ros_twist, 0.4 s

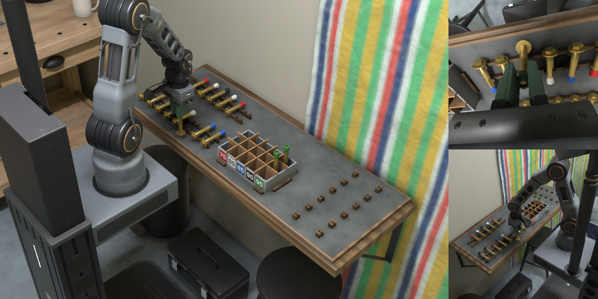R 360 115 115, -1 0 -100, 1 100 0, 15. Base. Camera -535 -1077 1216, 51 56 -65, 74 -67 1

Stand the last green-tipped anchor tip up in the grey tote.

twist: {linear: {x: 0.016, y: -0.107, z: 0.143}, angular: {x: 0.00, y: 0.00, z: 0.00}}
gripper: {position: 0.010}
cmd_vel: {linear: {x: 0.000, y: 0.000}, angular: {z: 0.000}}
